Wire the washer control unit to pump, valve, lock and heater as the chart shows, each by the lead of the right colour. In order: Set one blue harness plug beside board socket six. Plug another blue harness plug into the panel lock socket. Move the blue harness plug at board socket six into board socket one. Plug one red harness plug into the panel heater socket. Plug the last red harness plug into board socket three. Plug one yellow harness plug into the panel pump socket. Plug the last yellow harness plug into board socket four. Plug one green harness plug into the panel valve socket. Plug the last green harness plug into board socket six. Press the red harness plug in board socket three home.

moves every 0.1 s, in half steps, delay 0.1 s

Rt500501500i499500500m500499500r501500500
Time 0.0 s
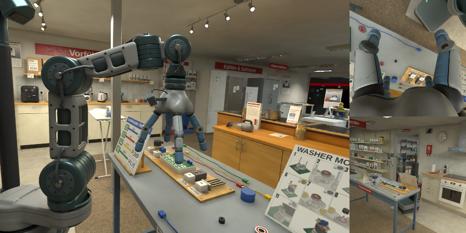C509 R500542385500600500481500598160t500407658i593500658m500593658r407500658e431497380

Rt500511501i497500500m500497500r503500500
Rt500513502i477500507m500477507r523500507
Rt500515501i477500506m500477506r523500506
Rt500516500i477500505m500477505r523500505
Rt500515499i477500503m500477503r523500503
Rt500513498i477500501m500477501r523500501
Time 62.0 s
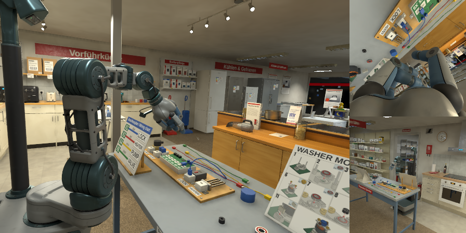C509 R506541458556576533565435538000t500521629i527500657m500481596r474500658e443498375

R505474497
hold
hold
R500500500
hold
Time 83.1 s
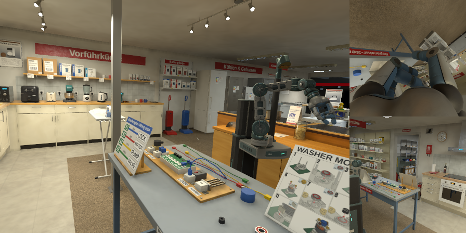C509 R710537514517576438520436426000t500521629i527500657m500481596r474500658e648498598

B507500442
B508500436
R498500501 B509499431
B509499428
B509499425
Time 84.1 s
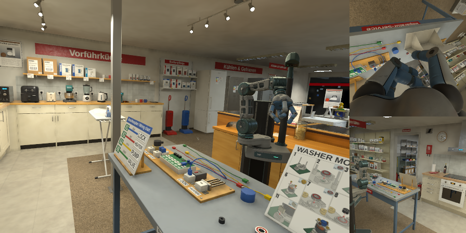C509 R635537506482576438478436427000t500521629i527500657m500481596r474500658e627498610

B511499418
B510499419
R498500501 B510499421
B510499423
B509499426
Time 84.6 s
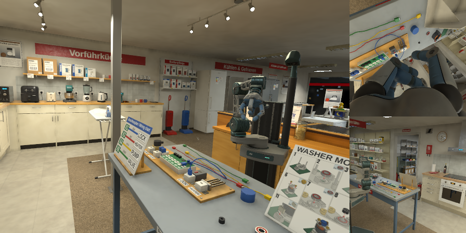C509 R596537519464576447457436437000t500521629i527500657m500481596r474500658e620498621

B508499430
R503498501 B508499434
B508499439
B507499444
B506499451
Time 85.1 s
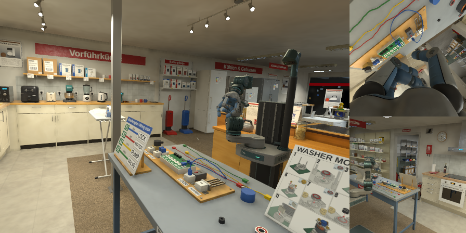C509 R568537538452577457443436449000t500521629i527500657m500481596r474500658e616498631

B505499457
B504499463
B504499470
R502500499 B503499477
B502499485
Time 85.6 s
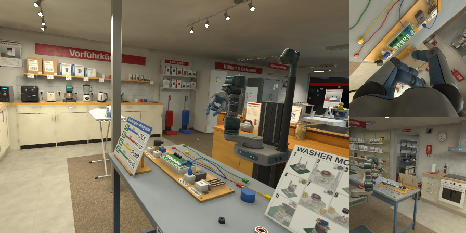C509 R556537550447576463437436457000t500521629i527500657m500481596r474500658e615498636

R502500496 B500499492
hold
hold
hold
R499502498501498502500 B500500500
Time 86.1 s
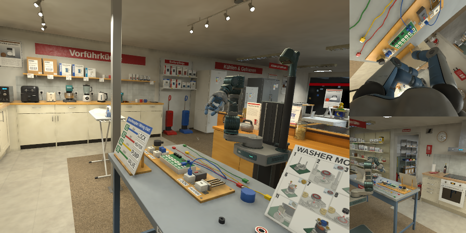C509 R555537551446576464436436458000t500521629i527500657m500481596r474500658e615498636

R497508495506490503500
R491516489516480507500
R487526485531462514500
R485532478542444520500
R482538473548434523500
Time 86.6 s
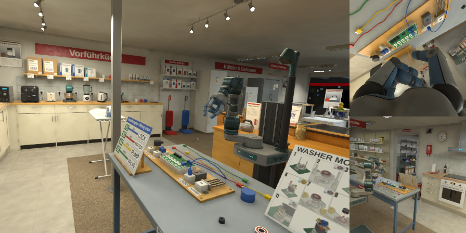C509 R553542548448579466457442431000t500521629i527500657m500481596r474500658e615498632

R479542471552432526500
R476550466554430526500
R473556460554430526500
R472562459552430526500
R470566455552430526500
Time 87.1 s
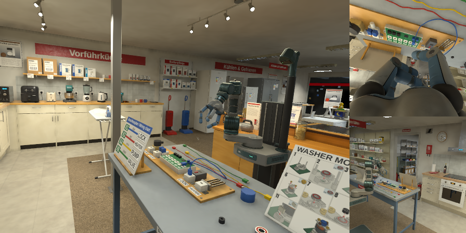C509 R546555539450582473520481404000t500521629i527500657m500481596r474500658e611498618

R470566455550428527500
R470566455547426526500
R469568458545424525500
R469568458542422524500
R470566460542422524500
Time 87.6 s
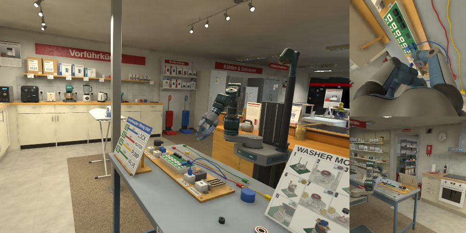C509 R538573528449582474575527440000t500521629i527500657m500481596r474500658e605501604

R471562466542422524500
R472558472542422524500
R475554477539422524500
R478546482539424524500e478520482
R481540488538428522500e479520484
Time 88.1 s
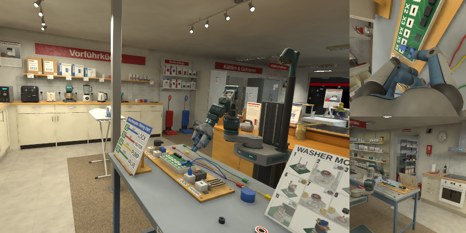C509 R531588520452582471583554514000t500521629i527500657m500481596r474500658e598506595

R486532492528444516500e482516489
R489526493518464511500
R494514497508482507500
hold
R500500500500500500500
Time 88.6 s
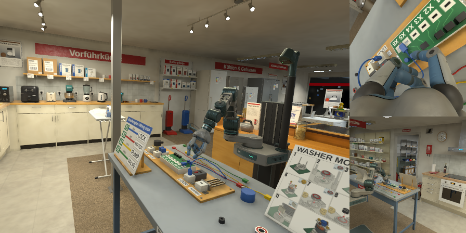C509 R529594519453583469569556546000t500521629i527500657m500481596r474500658e595509593

hold
hold
R487510494
R473520485500498500500
R464530477500496500500
R464532477500496500500
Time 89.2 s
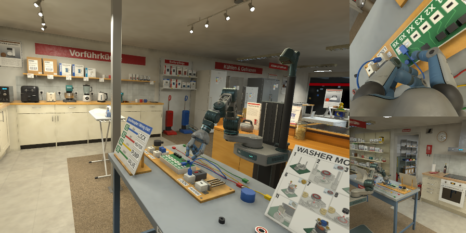C509 R525596517454583469569556546000t500521629i527500657m500481596r474500658e592512589

R471528482498496501500
R480522489498496501500
R490512494
Rt500509490m500495502
Rt500514484m500495502
